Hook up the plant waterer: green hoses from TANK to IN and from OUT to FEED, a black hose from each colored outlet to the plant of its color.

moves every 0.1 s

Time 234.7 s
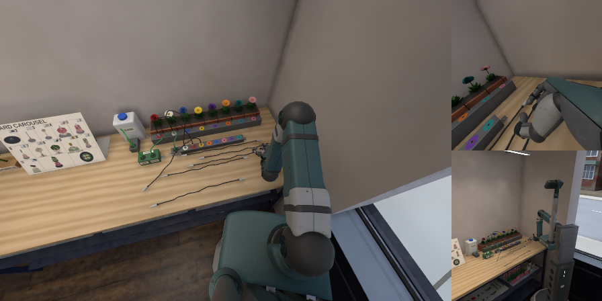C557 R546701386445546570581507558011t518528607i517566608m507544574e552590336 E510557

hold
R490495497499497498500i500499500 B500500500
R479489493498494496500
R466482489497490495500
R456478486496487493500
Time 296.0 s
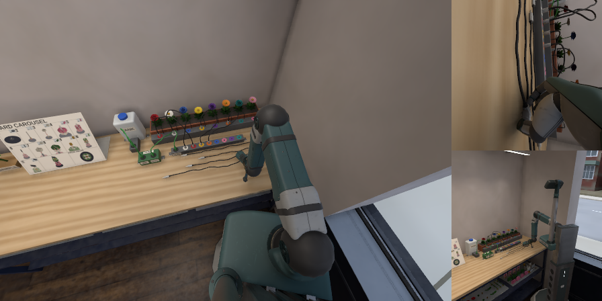C557 R530723381539577550425495567002t517534606i518559608m506544569e534592336 E510557

R499503499512485483500
R500503499507491489500
R500503499502496495500
hold
hold
hold
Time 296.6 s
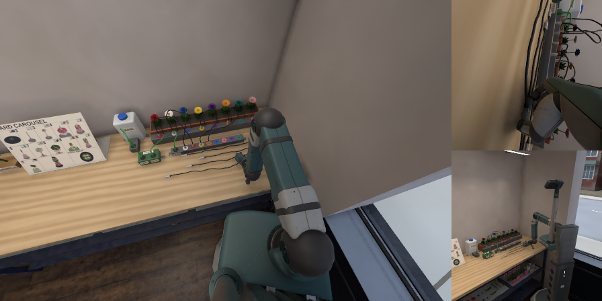C557 R530723381543567561418499558003t517534606i518559608m506544569e533596337 E510557

hold
R501501499t501505497i501494497
R501496499500500500500t502510495i502489495m500500499
R500490500500502502500t502515492i503485492m500500497
R499482501499506509500
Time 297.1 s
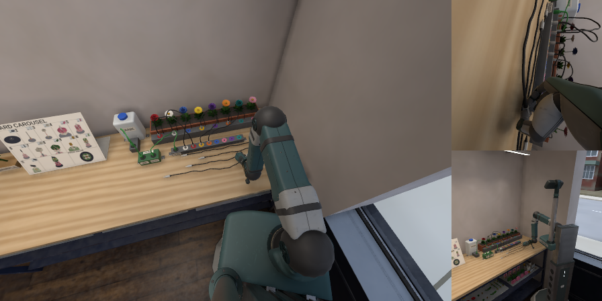C557 R530720381542568560419498559002t518534606i518558608m507544567e533594336 E510557

R498479501498510515500i503485491m500500497
R498481502498512519500m500501497
R498485503498513521500
R498487502498514521500
R497488502499513521500
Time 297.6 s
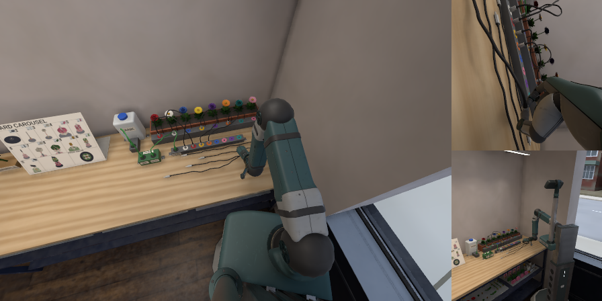C557 R528711382526584548443473577003t517534607i519558608m507545563e534585333 E510557

R497489502499513522500
R497489503499513522500
R495489504499512522500
R493489504498512522500
R491489505498511522500
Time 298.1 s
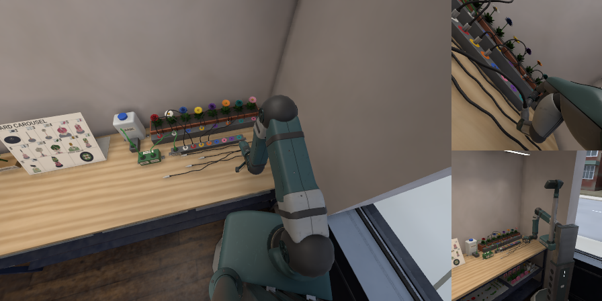C557 R524705383499591542478459588003t517534607i519558608m507545563e535581332 E510557

R489489507499511523500
R485490510498510523500
R480490512498509523500
R474491515498508524500
R469491518497507525500
